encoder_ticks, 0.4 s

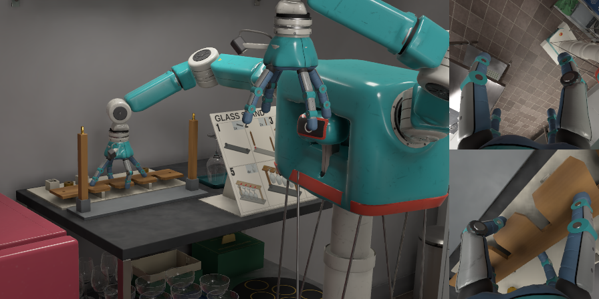R joints 45 88 -73 71 105 -62 66, 380 -652 37, 0 0 -100, 24 -97 0, 73, tips 0 -44 123, 90 0 114, 0 42 123, -90 0 114. L joints 104 80 -70 84 -69 115 -58, 436 398 436, 0 0 -100, 0 -100 0, 126, tips 0 73 123, 73 0 123, 0 -73 123, -73 0 123. Torso joints 514. Base. Camera 1047 1418 656, -43 -87 -23, -90 43 3
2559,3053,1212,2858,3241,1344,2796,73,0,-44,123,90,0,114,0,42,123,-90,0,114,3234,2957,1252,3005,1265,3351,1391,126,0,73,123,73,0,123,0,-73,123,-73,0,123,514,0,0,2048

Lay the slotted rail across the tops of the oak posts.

2574,3080,1222,2882,3242,1319,2804,58,0,-13,113,85,0,117,0,0,106,-84,0,118,3234,2958,1252,3006,1265,3351,1391,126,0,73,123,73,0,123,0,-73,123,-73,0,123,514,0,0,2048
